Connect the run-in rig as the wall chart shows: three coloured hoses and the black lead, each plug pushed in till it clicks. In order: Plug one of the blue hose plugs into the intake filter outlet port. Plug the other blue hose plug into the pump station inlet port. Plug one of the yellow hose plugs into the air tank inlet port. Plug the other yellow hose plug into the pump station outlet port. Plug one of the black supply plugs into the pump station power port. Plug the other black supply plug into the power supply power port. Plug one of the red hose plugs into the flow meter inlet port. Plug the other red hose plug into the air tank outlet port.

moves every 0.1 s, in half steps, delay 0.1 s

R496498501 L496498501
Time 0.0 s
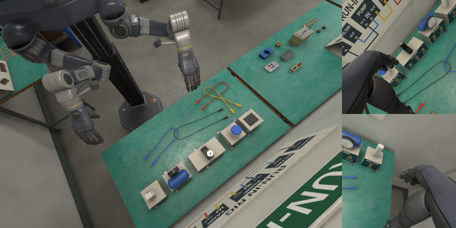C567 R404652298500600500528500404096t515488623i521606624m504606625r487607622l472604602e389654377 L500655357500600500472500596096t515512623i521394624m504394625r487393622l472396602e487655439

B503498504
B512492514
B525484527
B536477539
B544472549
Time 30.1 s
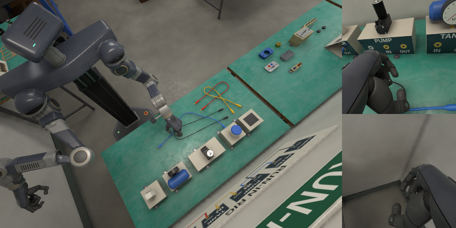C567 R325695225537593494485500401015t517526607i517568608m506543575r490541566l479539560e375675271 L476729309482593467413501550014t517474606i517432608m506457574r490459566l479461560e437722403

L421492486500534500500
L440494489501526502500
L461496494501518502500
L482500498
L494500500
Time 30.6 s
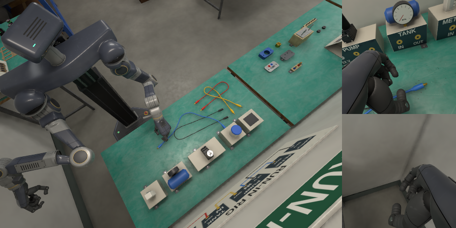C567 R325695225537593494485500401015t517526607i517568608m506543575r490541566l479539560e375675271 L457727305474593473430501572014t517474606i517432608m506457574r490459566l479461560e437722403

hold
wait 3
L501500502
L501500504
hold
hold
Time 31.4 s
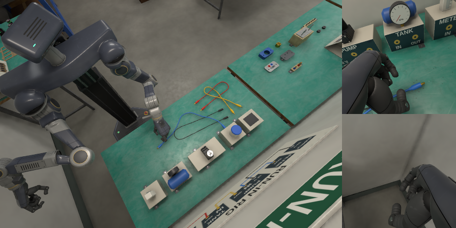C567 R325694225537593494485500401015t517526607i517568608m506543575r490541566l479539560e375675271 L457727305473593473431501572014t517474606i517432608m506457574r490459566l479461560e436722403

hold
B500496500
B500487500
L497498499 B500478500
B500479500
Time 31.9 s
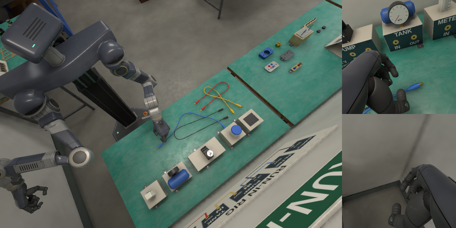C567 R324694224537593494485500401015t517526607i517568608m506543575r490541566l479539560e373675270 L455727304473592473431501572014t517474606i517432608m506457574r490459566l479461560e435722401

hold
hold
L511502511
hold
hold
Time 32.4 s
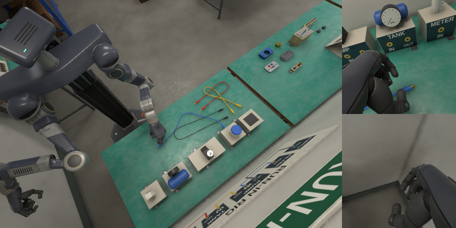C567 R320694221537593494485500401015t517526607i517568608m506543575r490541566l479539560e369675267 L452727301473593473431501572014t517474606i517432608m506457574r490459566l479461560e430722398

hold
hold
hold
hold
L501502504
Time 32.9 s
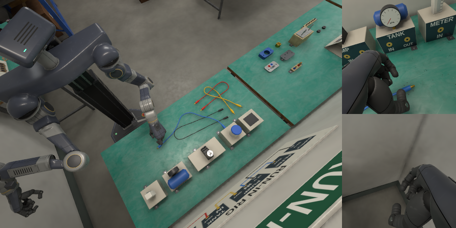C567 R319695220537593494485500401015t517526607i517568608m506543575r490541566l479539560e369675266 L451727301473593474431501572014t517474606i517432608m506457574r490459566l479461560e431722398

L500514500
L503532497500498500500
L506556493500496500500
L508570493500496500500e459508505
L506562493
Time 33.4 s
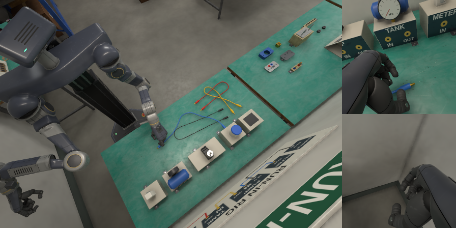C567 R319695220537593494485500401015t517526607i517568608m506543575r490541566l479539560e369675266 L452737299473593473429500571014t517474606i517432608m506457574r490459566l479461560e424724398

L505542496500498500500
L502520499
hold
hold
hold
hold
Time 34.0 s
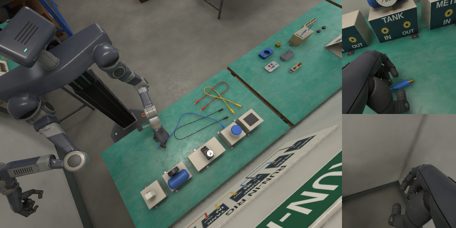C567 R319695220537593494485500401015t517526607i517568608m506543575r490541566l479539560e369675266 L453744298474593473429500570014t517474606i517432608m506457574r490459566l479461560e421724400

L507516495
L513532490502502499500
L508534493
L502526499500502500500t500496500i500504500
L499516503t500495500i500505500
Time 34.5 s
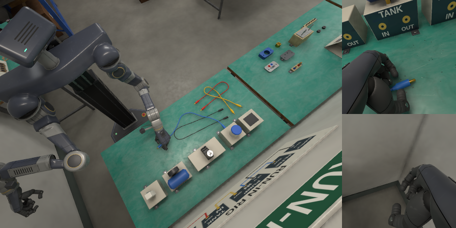C567 R319695220537593494485500401015t517526607i517568608m506543575r490541566l479539560e369675266 L455750297473593474429500571014t517474606i517432608m506457574r490459566l479461560e421724399

L499510503
Li500505500
Li500505500
Lt500499500
L499500503t501498500i501505500
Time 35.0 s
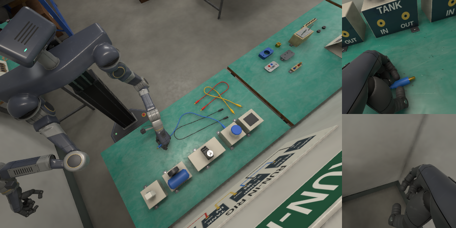C567 R319694220537593494485500401015t517526607i517568608m506543575r490541566l479539560e369675266 L455752297473593474430500571006t517469606i518439608m506457574r490459566l479461560e421724399

L499502503t501497500i501505500
Lt500496500i500503500
Lt500499499i500502498m500500499
Lt500496497i501505496m500500497r500500497l500500498
Lt501493496i502508495l501500497
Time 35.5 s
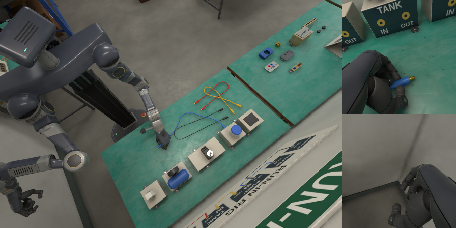C567 R319694221537593494485500401015t517526607i517568608m506543575r490541566l479539560e369675266 L455753297473593474430500571002t518467607i518442608m506457574r490459566l479461560e421724400

Lm500500497r500500497
L499498503t500493497m500500497r500500497l501499497
L499490503m500500497r500500497
L501480502m500500497l500500498
L508464503500494500500t501493497m500500497r500500497l500500498
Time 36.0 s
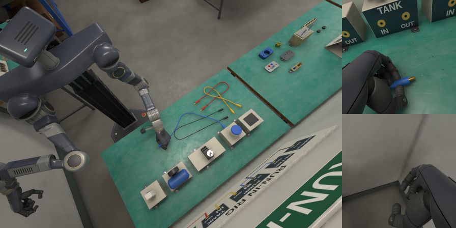C567 R319694220537593494485500401015t517526607i517568608m506543575r490541566l479539560e369675266 L455752297473593474430500571001t517466606i519443607m506457569r490460561l479460555e421724399

L519452505500486500500
L540448508500474500500i501508496m500500497r500499497l500499498
L556452512500464500500
L563462514499456498500
L563474514499452498500m500499498r500499498l500499498
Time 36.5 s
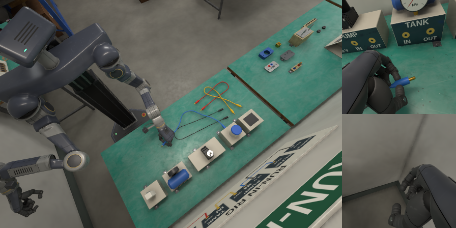C567 R319695220537593494485500401015t517526607i517568608m506543575r490541566l479539560e369675266 L465739298480593469415500553001t517466606i519443608m506456565r490459558l479459553e425724395

L558486511500452500500
L554496511500452500500
L552498512500452500500m500499499r499499499e533492485
L552498512502452499500e540488482
L552498512502452499500e542486475
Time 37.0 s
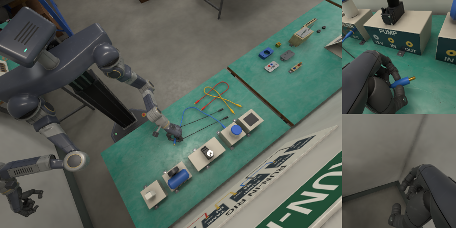C567 R319695220537593494485500401015t517526607i517568608m506543575r490541566l479539560e369675266 L480737301494593463401499515002t517466606i519443608m506455563r490458556l478459551e432723391

L549500511500450500500e540486471
L549500511500450500500e541484469
L551500510500452500500e541480467
L550504508502456499500e538480466
L550512506502460499500e534480465
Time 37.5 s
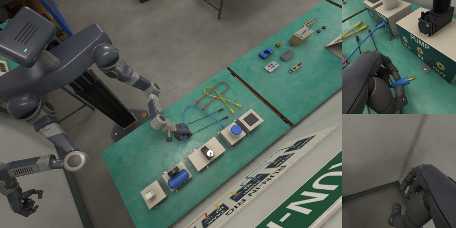C567 R319694220537593494485500401015t517526607i517568608m506543575r490541566l479539560e369675266 L497737304512593466406499466002t517466606i519443608m506455563r490458556l478458551e443719384

L549520504500466500500
L545524504500472500500
L533520502499482498500
L520512503499488498500
L510506503
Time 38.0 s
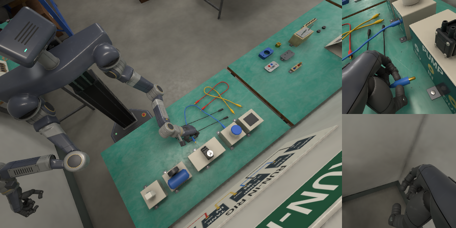C567 R319694220537593494485500401015t517526607i517568608m506543575r490541566l479539560e369675266 L508742304520593470418500443002t517466606i519443608m506455563r490458556l478458551e449715376

hold
hold
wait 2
L505498490503496501500
L513498478503492503500
L513496473
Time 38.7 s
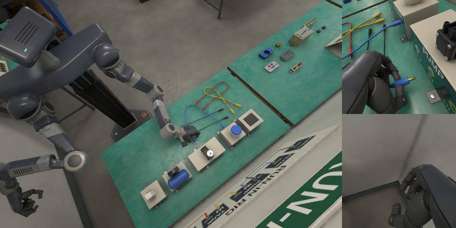C567 R319694221537593494485500401015t517526607i517568608m506543575r490541566l479539560e369675266 L510743304521593471419500441002t517466606i519443608m506455563r490458556l478458551e450714374

L513498478
L509498486
L507498491500500500500
L504498494
L504498494
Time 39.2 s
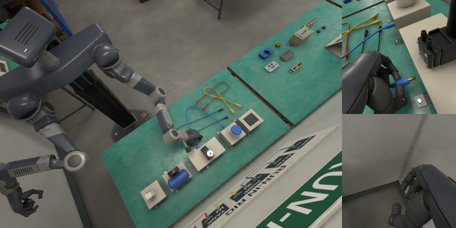C567 R319694221537593494485500401015t517526607i517568608m506543575r490541566l479539560e369675266 L513743298521594473421500438002t517466606i519443608m506455563r490458556l478458551e454710368

L504498494
L502498495
L500498496
hold
hold
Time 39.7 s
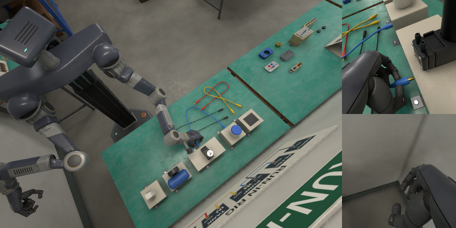C567 R319694221537593494485500401015t517526607i517568608m506543575r490541566l479539560e369675266 L514743297521594473421500438002t517466606i519443608m506455563r490458556l478458551e454709366

L500498496t503487493i502514492m500501501r500500501l500500501
L502498495500498500500t504478486i504521485
L503498492500496500500t505476484i505523482
L504496488499494498500t505475483i505525481r500499500
L506496487499494498500m500499499r500499499l501500499
L508496486500494500500
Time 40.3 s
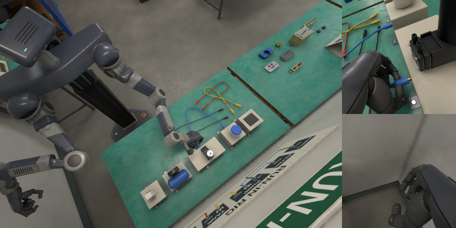C567 R319694221537593494485500401015t517526607i517568608m506543575r490541566l479539560e369675266 L515743296522594474423500436001t517465605i518443608m506456564r490458557l478458552e455708364

L510496483500492500500
L513496480499492498500
L513496478497494499500
L511496479497494499500
hold
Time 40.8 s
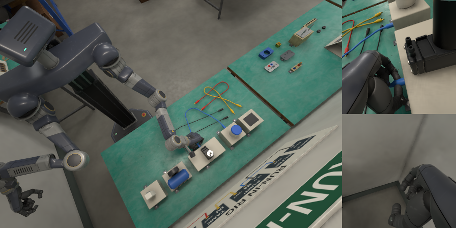C567 R319694221537593494485500401015t517526607i517568608m506543575r490541566l479539560e369675267 L516743294523594476428500431001t515464605i518442608m506455563r490457556l478458551e456705360

L510496481499500498500
hold
hold
R520506501500502500500 L506498489499510498500
R544510502500504500500 L503498497499516498500t506481489i505520487e506504521
